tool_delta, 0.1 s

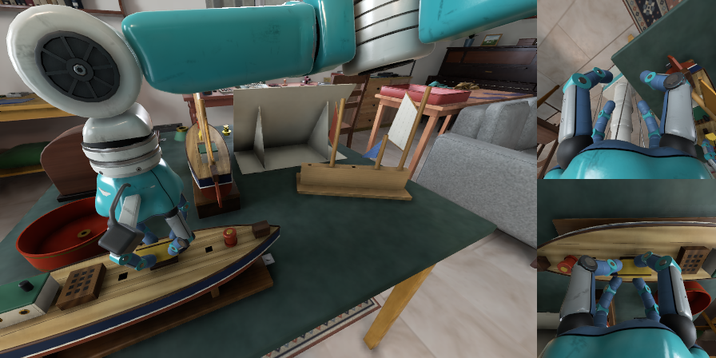R -143 221 184, -2 100 2, -92 -3 39, 26, tips 0 -17 119, 23 0 122, 0 22 123, -19 0 121. L -406 191 -28, 0 100 0, -54 0 84, 53, tips 0 33 123, 33 0 123, 0 -34 123, -33 0 123. Base. Head -28 32. Camera 337, 0 53 85, 100 0 0

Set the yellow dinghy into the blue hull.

R501500502500500500485t500514492i469500480m500469479r526500482 L500500500500500500499i500500500m500500500r500500500 B500500500
